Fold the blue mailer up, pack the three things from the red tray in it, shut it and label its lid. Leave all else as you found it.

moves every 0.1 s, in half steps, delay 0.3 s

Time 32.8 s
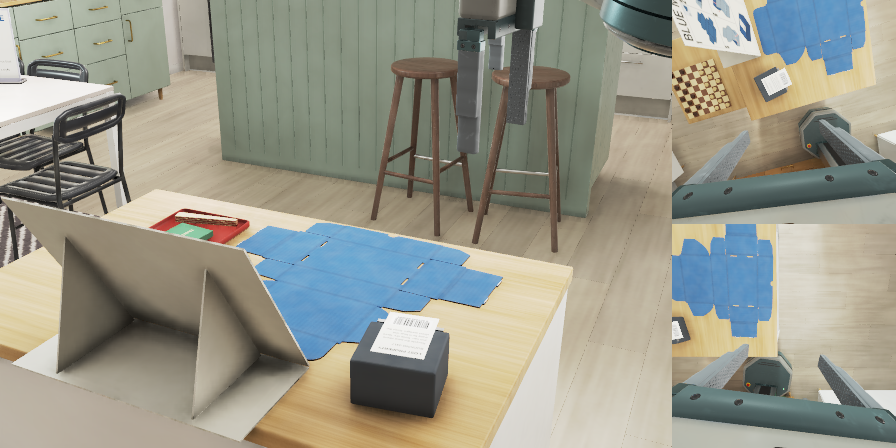C524 R576577606500600500557500582128e656525633 L545573480500600500557500582128e563517397

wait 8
B500499501
B500497504
B499495506
hold
hold
hold
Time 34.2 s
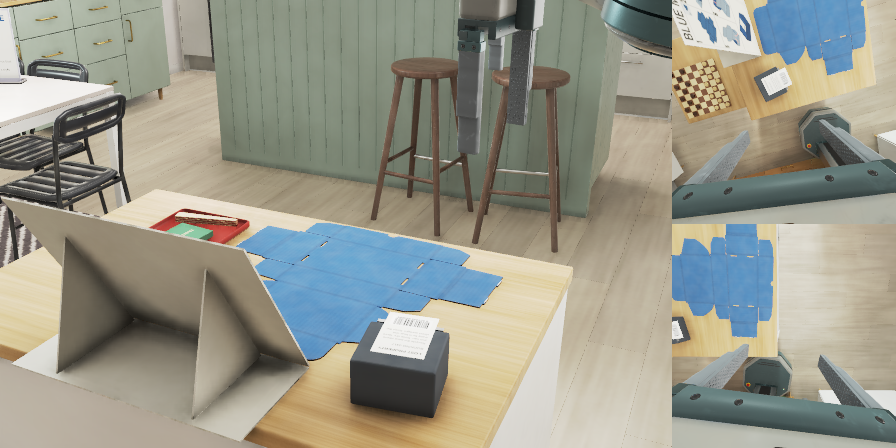C524 R576577606500600500557500582128e656525633 L545573479500600500557500582128e564517397

B500502498
B500504495
B500504494
hold
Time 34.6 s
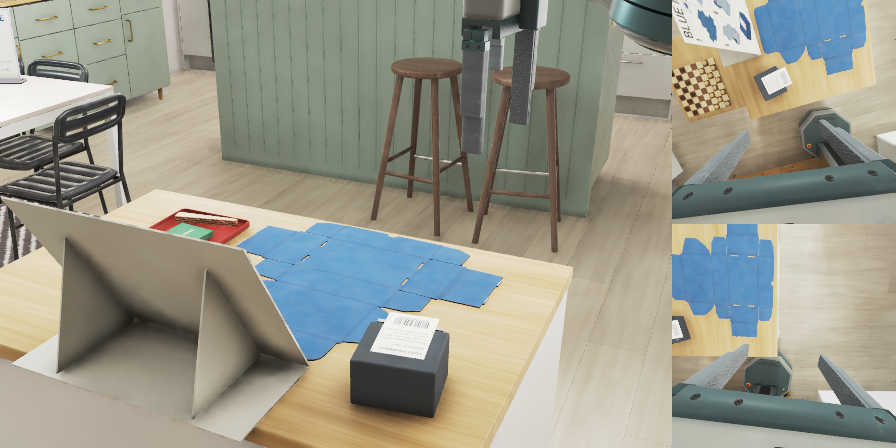C524 R576577606500600500556500583128e655525633 L546573479500600500556500583128e565517397

hold
hold
hold
hold
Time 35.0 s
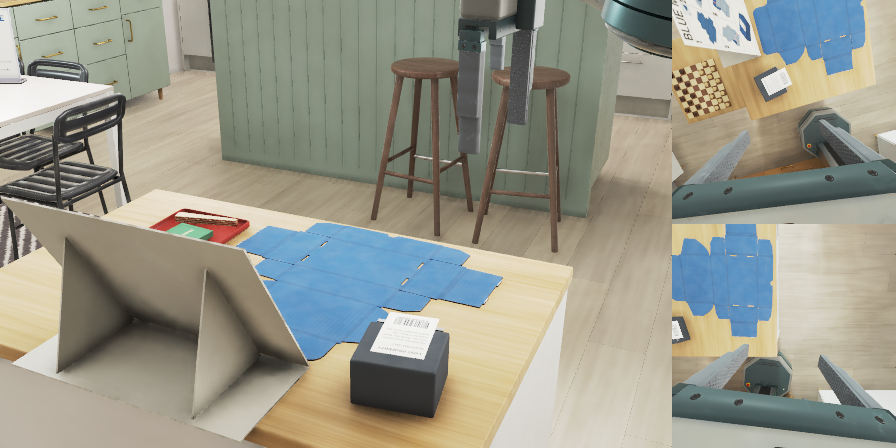C524 R576577606500600500557500582128e656525633 L545573480500600500557500582128e563517397

hold
hold
hold
hold
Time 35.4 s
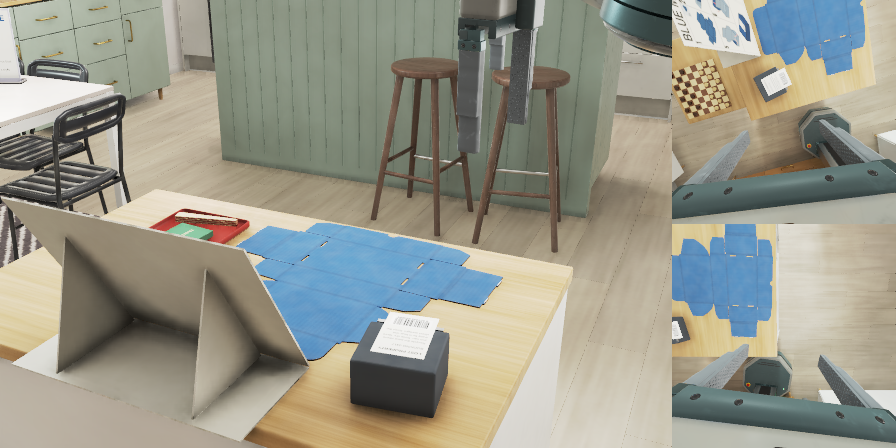C524 R576577607500600500557500582128e656525633 L545573480500600500557500582128e563517397

hold
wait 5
B500498503
B499496506
B499495506
